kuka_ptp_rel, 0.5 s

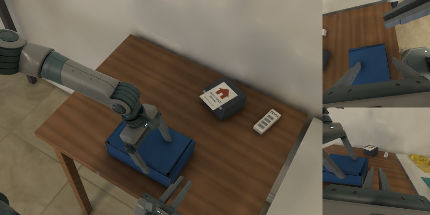R joints -23 22 -12 122 -26 -32 44, 505 -280 131, 94 -1 -35, -1 -100 -1, 16. L joints 65 6 -97 81 67 -57 -11, 565 -150 94, 6 -34 -94, -100 0 -6, 119. Torso joints 897. Base. Camera 69 -477 1157, 50 31 -81, 52 -85 0

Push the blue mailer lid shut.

R: PTP_REL {A1 0.09, A2 0.03, A3 -0.03, A4 -0.07, A5 0.06, A6 -0.04, A7 -0.01}
L: PTP_REL {A1 -0.57, A2 -0.22, A3 -0.03, A4 -1.09, A5 0.15, A6 0.47, A7 -0.91}
L: GRIP(118.4)
